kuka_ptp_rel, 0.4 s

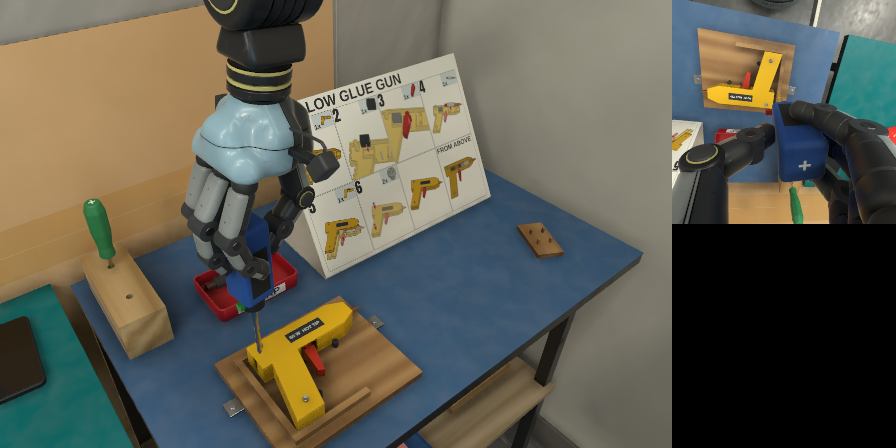R joints 29 22 29 112 -4 47 -90, 646 -20 1020, 3 12 -99, -2 99 12, 36, tips 0 -20 173, 30 14 175, 0 39 179, -30 15 175. Torso joints 473. Camera 233 230 1407, 59 -53 -60, -67 -74 -1

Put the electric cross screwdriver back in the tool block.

PTP_REL {A1 -6.44, A2 7.41, A3 -2.21, A4 -13.12, A5 -2.39, A6 4.96, A7 8.18}
GRIP(20.3)
